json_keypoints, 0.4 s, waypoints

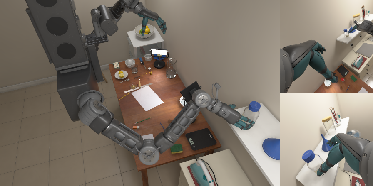R 713 -434 1555, 83 12 -55, 14 -99 0, 96, tips 15 -12 123, 21 106 124, 4 106 125, -13 107 122. L 446 82 1759, 8 -19 -98, -92 36 -15, 96, tips 15 12 123, 21 -106 124, 4 -106 125, -13 -107 122. Base. Camera 134 -934 2388, 14 68 -72, 96 -26 -7
{"right": {"points": [613.8, -448.3, 1621.4, 704.7, -376.4, 1555.6, 721.1, -491.2, 1555.0], "thumb": [15.0, -12.1, 123.1], "index": [21.1, 105.7, 124.2], "middle": [4.0, 106.4, 125.3], "ring": [-12.5, 106.7, 121.6]}, "left": {"points": [436.9, 105.5, 1876.5, 392.9, 103.3, 1750.7, 499.8, 61.4, 1767.7], "thumb": [15.0, 12.0, 123.1], "index": [21.1, -105.6, 124.2], "middle": [4.0, -106.2, 125.3], "ring": [-12.6, -106.9, 121.5]}, "base": [0.0, 0.0, 0.000]}

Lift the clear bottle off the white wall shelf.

{"right": {"points": [637.3, -435.2, 1599.2, 728.1, -363.4, 1533.2, 744.6, -478.2, 1532.9], "thumb": [15.0, -7.1, 124.1], "index": [21.1, 100.7, 125.2], "middle": [4.0, 101.4, 125.3], "ring": [-12.5, 101.7, 121.6]}, "left": {"points": [436.9, 105.6, 1876.4, 393.0, 103.3, 1750.6, 499.8, 61.4, 1767.5]}}
